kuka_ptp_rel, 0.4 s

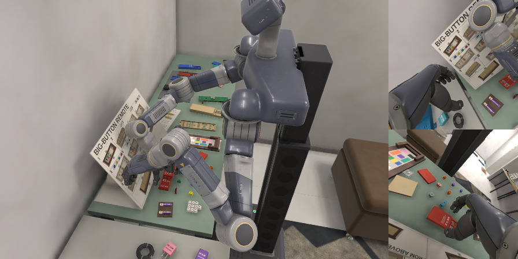R joints -17 68 -78 50 98 -100 -113, 377 118 46, 0 0 -100, -100 0 0, 51, tips 15 14 125, 24 80 125, 6 80 125, -10 40 66, -21 39 60. L joints 91 52 -61 130 62 -95 11, 401 319 206, 1 0 -100, -99 11 -1, 60, tips 15 -9 124, 21 -84 126, 4 -84 125, -12 -85 122, -28 -87 109. Torso joints 576. Base. Camera 145 884 915, 13 -76 -63, -98 -19 3

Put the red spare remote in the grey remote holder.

R: PTP_REL {A1 -0.18, A2 -0.02, A3 0.02, A4 -0.22, A5 -0.05, A6 0.02, A7 -0.17}
R: GRIP(50.6)
L: PTP_REL {A1 3.71, A2 -1.64, A3 0.02, A4 0.28, A5 1.09, A6 -0.36, A7 -3.28}
L: GRIP(60.3)
